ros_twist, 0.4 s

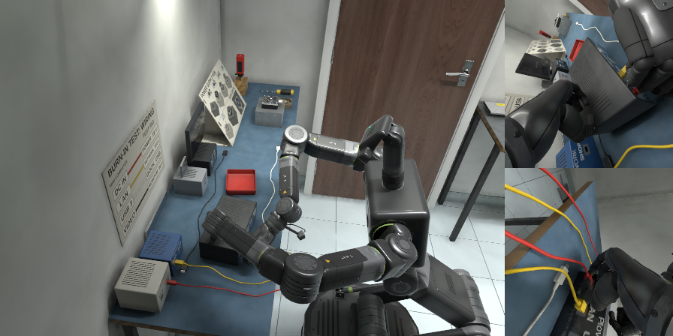R 519 151 36, 70 -6 -71, 9 100 0, 2, tips 20 35 106, 19 57 108, 7 46 63, -10 43 55, -22 42 51. L 627 127 83, 34 -4 -94, 10 99 -1, 10, tips 17 -29 107, 18 -64 108, 7 -44 74, -10 -40 66, -21 -39 60. Base. Camera 378 1017 1112, 11 -78 -62, -99 -15 2

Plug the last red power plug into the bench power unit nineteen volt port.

right_twist: {linear: {x: -0.003, y: 0.001, z: 0.000}, angular: {x: 0.00, y: 0.00, z: 0.00}}
right_gripper: {position: 0.001}
right_thumb: {thumb_x: 0.000, thumb_y: 0.000, thumb_z: 0.000}
right_index: {index_x: 0.000, index_y: 0.000, index_z: 0.000}
right_middle: {middle_x: 0.000, middle_y: 0.000, middle_z: 0.000}
right_ring: {ring_x: 0.000, ring_y: 0.000, ring_z: 0.000}
right_little: {little_x: 0.000, little_y: 0.000, little_z: 0.000}
left_twist: {linear: {x: 0.000, y: 0.000, z: 0.000}, angular: {x: 0.00, y: 0.00, z: 0.00}}
left_gripper: {position: 0.011}
left_thumb: {thumb_x: 0.002, thumb_y: -0.002, thumb_z: -0.001}
left_index: {index_x: 0.000, index_y: 0.000, index_z: 0.000}
left_middle: {middle_x: 0.000, middle_y: 0.000, middle_z: 0.000}
left_ring: {ring_x: 0.000, ring_y: 0.000, ring_z: 0.000}
left_little: {little_x: 0.000, little_y: 0.000, little_z: 0.000}
cmd_vel: {linear: {x: 0.000, y: 0.000}, angular: {z: 0.000}}
